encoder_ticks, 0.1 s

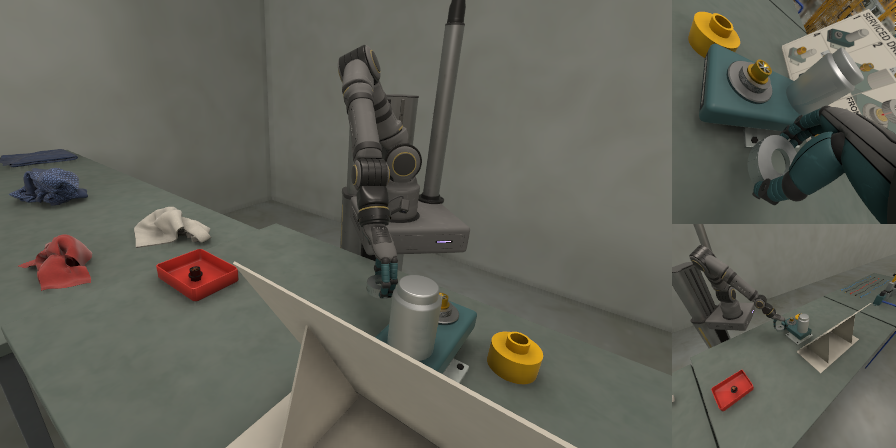R joints 92 27 69 130 -39 9 3, 432 -129 939, -1 0 -100, 100 3 -1, 49, tips 13 7 105, 18 68 105, 3 68 105. Torso joints 577. Base. Camera 1006 -305 1308, -91 13 -38, 13 99 3
3097,2359,2834,3528,1600,2154,2080,49,13,7,105,18,68,105,3,68,105,577,0,0,2048

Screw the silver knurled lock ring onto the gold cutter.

2815,2139,2680,3547,1641,2146,2399,34,14,26,103,17,57,104,4,61,104,577,0,0,2048
